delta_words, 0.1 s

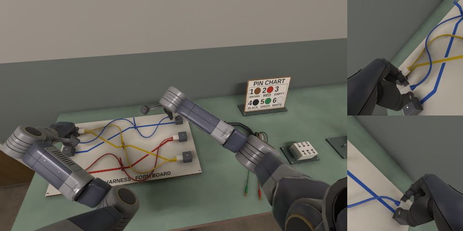R -13 567 499, 15 99 5, -24 -1 97, 5, tips 18 32 124, 17 59 126, 6 45 62, -10 43 56, -22 42 51. L -408 565 355, -14 99 6, 2 7 -100, 5, tips 16 -33 124, 16 -60 125, 7 -45 63, -10 -43 56, -22 -41 51. Base. Head -9 49. Camera 640, 0 75 66, 100 0 0

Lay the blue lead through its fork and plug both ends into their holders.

R left 16 down 11 near 3 tipaway 1 ccw 1 tipright 2 close 5t503518494i502483493m500500500r500500500l500500500 L right 22 down 13 near 13 tipnear 1 cw 2 tipleft 1 close 5t502483495i502516494m500500500r500500500l500500500 B500500500 E499500
